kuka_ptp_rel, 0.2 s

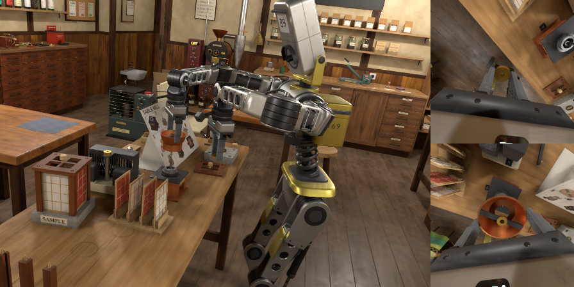R joints 98 0 -94 62 -81 90 -139, 502 38 241, 0 0 -100, 34 -94 0, 95. L joints 112 56 -104 127 -78 87 -92, 344 200 243, 0 0 -100, 34 -94 0, 32. Torso joints 449. Base. Camera 422 1306 663, -6 -94 -33, -99 2 11

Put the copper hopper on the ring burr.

R: PTP_REL {A1 -3.04, A2 -1.43, A3 -1.66, A4 -1.41, A5 -1.72, A6 -2.24, A7 -0.88}
R: GRIP(88.7)
L: PTP_REL {A1 -0.01, A2 0.49, A3 -0.04, A4 0.19, A5 -0.10, A6 -0.04, A7 -0.27}
L: GRIP(22.2)
